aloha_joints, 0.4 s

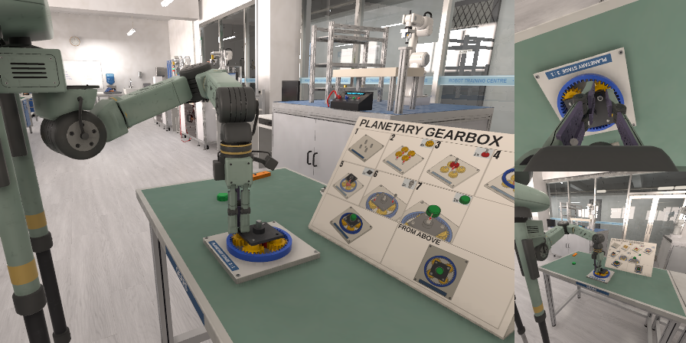R joints -19 108 88 124 74 82 -87, 506 -276 61, 0 0 -100, 29 96 0, 18. Torso joints 618. Base. Camera 233 -858 354, 47 84 -27, 87 -49 0
[-0.333, 1.885, 1.534, 2.164, 1.288, 1.428, -1.526, 0.15, 0.618, 0.000, 0.000, 0.000]

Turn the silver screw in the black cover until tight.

[-0.324, 1.876, 1.531, 2.159, 1.296, 1.432, -2.166, 0.00, 0.618, 0.000, 0.000, 0.000]
